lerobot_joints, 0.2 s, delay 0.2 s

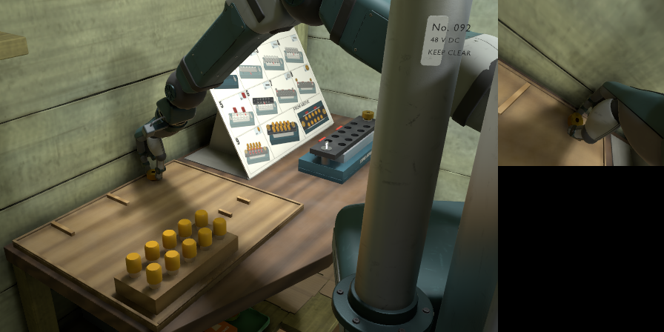R joints -49 60 71 12 0, 516 556 31, 0 0 -100, 65 76 0, 12, tips 15 27 124, 15 65 125, 6 44 72. Torso joints 624. Base. Camera -421 262 515, 89 8 -44, 10 -100 1
{"j1.pos": -49.4, "j2.pos": 60.3, "j3.pos": 70.6, "j4.pos": 12.1, "j5.pos": -0.3, "grip.pos": 13, "thumb_x.pos": 15.3, "thumb_y.pos": 26.9, "thumb_z.pos": 124.2, "index_x.pos": 15.4, "index_y.pos": 64.7, "index_z.pos": 125.3, "middle_x.pos": 6.4, "middle_y.pos": 43.6, "middle_z.pos": 72.1, "t1.pos": 623.7, "forward.pos": 0.0, "left.pos": 0.0, "turn_left.pos": 0.0}

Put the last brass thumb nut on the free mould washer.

{"j1.pos": -49.4, "j2.pos": 58.9, "j3.pos": 71.1, "j4.pos": 12.9, "j5.pos": -0.3, "grip.pos": 0, "thumb_x.pos": 16.2, "thumb_y.pos": 43.0, "thumb_z.pos": 119.8, "index_x.pos": 17.4, "index_y.pos": 49.8, "index_z.pos": 120.3, "middle_x.pos": 6.5, "middle_y.pos": 43.7, "middle_z.pos": 67.4, "t1.pos": 623.8, "forward.pos": 0.0, "left.pos": 0.0, "turn_left.pos": 0.0}
